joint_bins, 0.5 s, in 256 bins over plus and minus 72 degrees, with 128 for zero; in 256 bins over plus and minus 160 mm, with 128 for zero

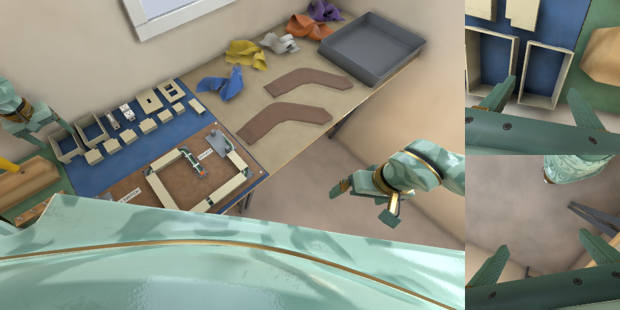R joints 58 71 -94 129 -146 83 -140, 277 -299 114, -1 0 -100, 0 100 0, 110. L joints 44 68 -66 51 111 -74 46, 366 641 72, 0 0 -100, -72 69 0, 82. Torso joints 468. Base. Camera 92 9 644, 45 6 -89, 14 -99 0

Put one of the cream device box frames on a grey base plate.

128 128 128 128 128 128 128 255 125 120 129 117 127 133 121 190 128 128 128 128
